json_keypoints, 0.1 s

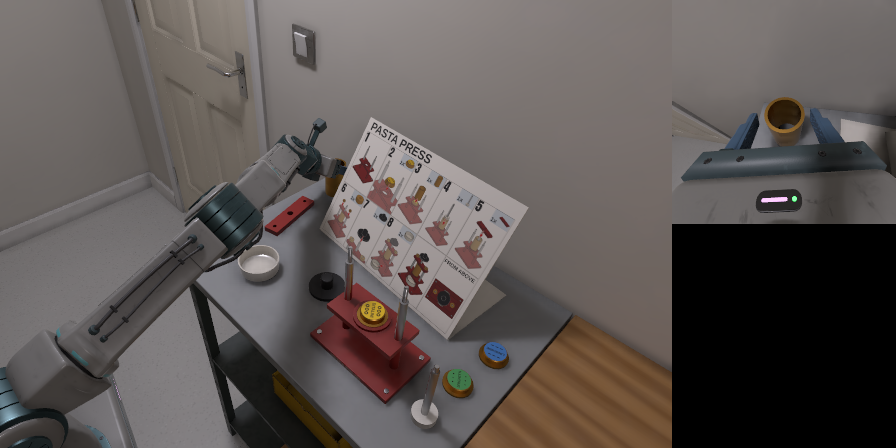R 821 413 947, 76 31 -58, 39 -92 1, 74. Camera 240 -465 1641, 43 63 -65, 84 -55 2
{"arm": {"points": [730.0, 375.3, 1016.3, 802.4, 456.0, 946.6, 839.0, 369.4, 947.7]}}

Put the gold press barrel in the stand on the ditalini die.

{"arm": {"points": [738.7, 378.9, 993.8, 811.3, 459.8, 924.5, 847.9, 373.2, 925.6]}}
